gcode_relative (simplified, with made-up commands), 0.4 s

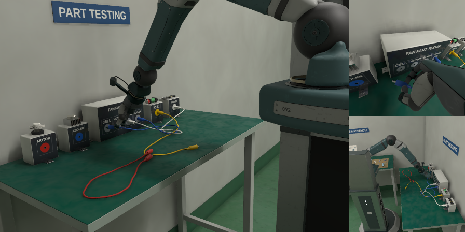R 132 -653 849, 50 -14 -85, -61 -75 -23, 2, tips 18 33 107, 19 55 108, 7 45 63. Base. Camera 734 239 1148, -69 -69 -24, -70 71 -3

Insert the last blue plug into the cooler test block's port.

G91 G1 X54.3 Y20.8 Z36.6 A12.4 B-10.5 C-20.3 S0.0
M100 (thumb) 0.1 2.5 -1.5
M100 (index) 0.0 -1.9 -1.7
